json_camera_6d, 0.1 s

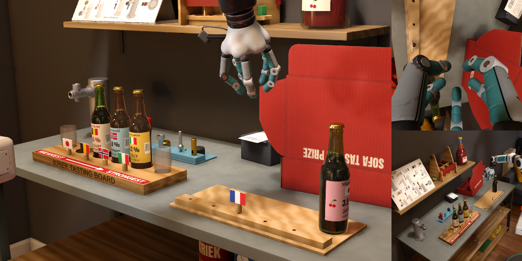R 129 -100 1283, 22 83 51, 96 -26 1, 42, tips 0 -29 146, 28 -9 147, 17 24 147, -17 23 147, -27 -9 147. Camera 510, -2 -97 -24
{"arm": {"position": [0.129, -0.100, 1.283], "rotation": [-0.141, -0.493, 0.858, 0.965, -0.262, 0.008], "gripper": 0.042, "thumb": [0.000, -0.029, 0.146], "index": [0.028, -0.009, 0.147], "middle": [0.017, 0.024, 0.147], "ring": [-0.017, 0.023, 0.147], "little": [-0.027, -0.009, 0.147]}}

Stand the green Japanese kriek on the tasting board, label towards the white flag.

{"arm": {"position": [0.169, -0.091, 1.247], "rotation": [-0.148, -0.495, 0.856, 0.963, -0.269, 0.011], "gripper": 0.042, "thumb": [0.000, -0.029, 0.146], "index": [0.027, -0.009, 0.147], "middle": [0.018, 0.024, 0.147], "ring": [-0.018, 0.023, 0.147], "little": [-0.027, -0.009, 0.147]}}
